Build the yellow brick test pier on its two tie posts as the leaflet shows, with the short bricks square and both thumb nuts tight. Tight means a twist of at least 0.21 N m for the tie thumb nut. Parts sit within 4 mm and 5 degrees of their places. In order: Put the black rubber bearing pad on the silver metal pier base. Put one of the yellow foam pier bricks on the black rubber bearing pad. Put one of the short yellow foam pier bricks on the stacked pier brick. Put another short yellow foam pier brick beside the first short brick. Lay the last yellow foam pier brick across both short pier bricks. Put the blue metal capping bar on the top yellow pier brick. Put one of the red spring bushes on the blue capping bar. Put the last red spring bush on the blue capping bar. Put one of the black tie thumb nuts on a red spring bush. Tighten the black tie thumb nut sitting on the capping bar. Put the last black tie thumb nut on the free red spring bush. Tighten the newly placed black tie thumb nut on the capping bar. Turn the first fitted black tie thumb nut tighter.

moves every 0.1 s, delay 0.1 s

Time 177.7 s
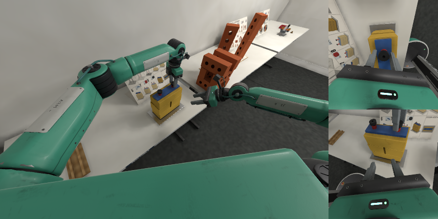C554 R538617353426559531538500592047e650566279 L511615385500600500553500415039e439561325

L499499498500447500500
L499499498500446500500
L499499499500447500500
L499499499500447500500
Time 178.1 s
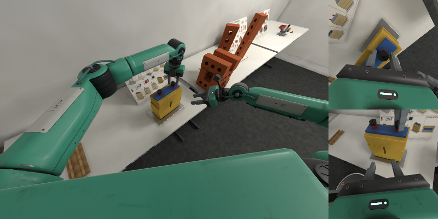C554 R538617353426559531538500592047e650566279 L511615385500600501598500478039e439561324

L499499498500447500500
L499499498500447500500
L499499499500447500500
L499499499500454500484
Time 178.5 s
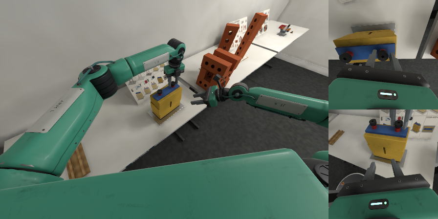C554 R538617353426559531539500592047e650566279 L511615385500600500584500554039e439562324

L499499498500492500500
L499500498500532500500
L500500500501552500500
L499500500501557500500
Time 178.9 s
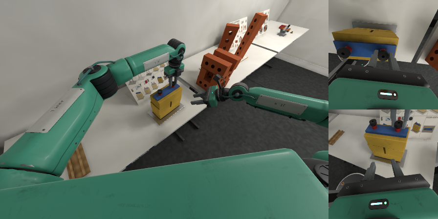C554 R538616353426559531539500592047e650566279 L511615385500600500586500550030e439562325

L499501499500558500500
L499501499500557500490
L499501499500557500500
L499501499500557500500
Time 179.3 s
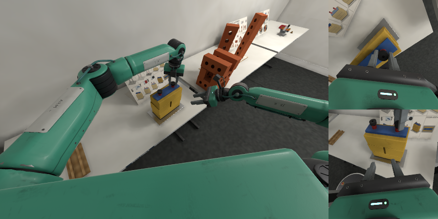C554 R538617353426559531539500592047e650566279 L511615385500600501595500469030e439561325

L499501499500557500500
L498501500500558500500
L498501500500557500500
L498501500500557500500
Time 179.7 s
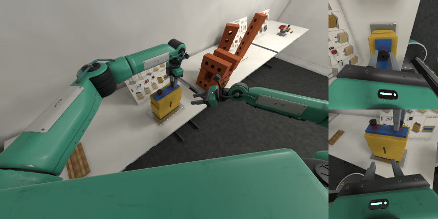C554 R538617353426559531539500592047e650566279 L511615385500600501540501408030e439560325

L498501500500556500500
L497500500501556500500
L498500501500557500490
L497500501500559500500
